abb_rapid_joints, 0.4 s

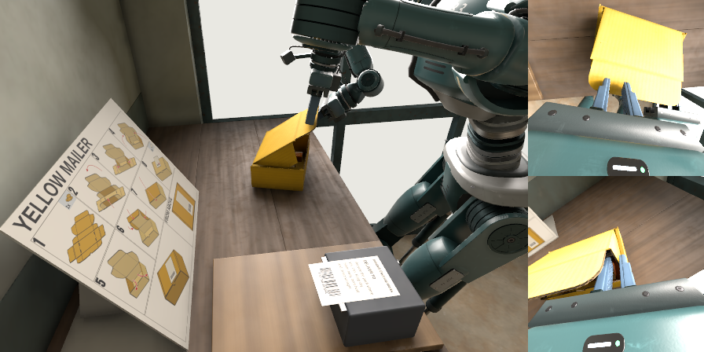R joints 106 15 -142 137 -162 86 148, 405 -103 925, 82 5 -58, -1 -100 -10, 13. L joints 104 23 -101 118 -91 80 98, 376 34 999, 18 0 -98, 5 -100 1, 22. Torso joints 412. Base. Camera 314 782 1296, 20 -82 -53, -97 -22 -3
T_ROB_R: MoveAbsJ [106.1,14.9,-142.0,137.1,-161.6,85.7,148.4], vmax, fine, tool0;
T_ROB_R: g_MoveTo 13.3;
T_ROB_L: MoveAbsJ [104.2,22.6,-100.9,117.8,-91.2,80.2,98.0], vmax, fine, tool0;
T_ROB_L: g_MoveTo 22.3;
Set_torso [412.3];
Set_base [0.0,0.0,0.0];

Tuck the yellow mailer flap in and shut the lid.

T_ROB_R: MoveAbsJ [112.2,34.3,-135.4,140.0,-144.8,69.0,125.8], vmax, fine, tool0;
T_ROB_L: MoveAbsJ [104.9,22.6,-101.8,117.9,-90.8,79.2,98.0], vmax, fine, tool0;
